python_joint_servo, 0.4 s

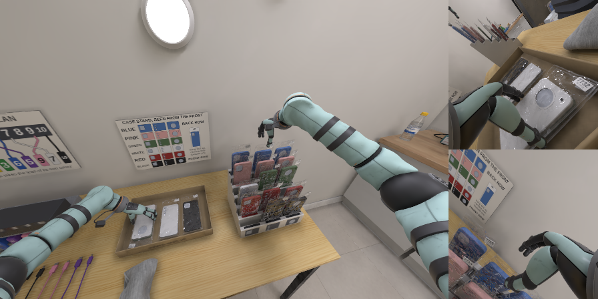R joints 79 39 -46 76 82 -84 53, 639 -95 365, 10 6 -99, 94 33 12, 51, tips 13 5 104, 20 69 106, 5 69 106. L joints 23 57 -26 64 126 -79 -64, 438 412 30, 0 -2 -100, -33 94 -2, 79, tips 13 6 104, 18 -85 105, 3 -85 105. Torso joints 327. Base. Head 6 32. Camera 108 10 675, 82 9 -57, 11 -99 0
right.servo_j([1.373, 0.676, -0.808, 1.320, 1.435, -1.458, 0.930])
right.gripper.move(0.051)
right.move_thumb(0.013, 0.005, 0.104)
right.move_index(0.020, 0.069, 0.106)
right.move_middle(0.005, 0.069, 0.106)
left.servo_j([0.407, 0.993, -0.461, 1.125, 2.204, -1.386, -1.111])
left.gripper.move(0.079)
left.move_thumb(0.013, 0.006, 0.104)
left.move_index(0.018, -0.085, 0.105)
left.move_middle(0.003, -0.085, 0.105)
torso.move(0.327)
base.move(0.000, 0.000, 0.000)
head.move(0.106, 0.557)

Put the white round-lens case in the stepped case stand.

right.servo_j([1.470, 0.614, -0.801, 1.222, 1.564, -1.569, 1.129])
right.gripper.move(0.047)
right.move_thumb(0.013, 0.009, 0.104)
right.move_middle(0.005, 0.069, 0.105)
left.servo_j([0.398, 1.041, -0.450, 1.199, 2.225, -1.396, -1.054])
left.gripper.move(0.062)
left.move_thumb(0.013, -0.002, 0.106)
left.move_index(0.017, -0.079, 0.106)
left.move_middle(0.003, -0.082, 0.106)
head.move(0.106, 0.559)
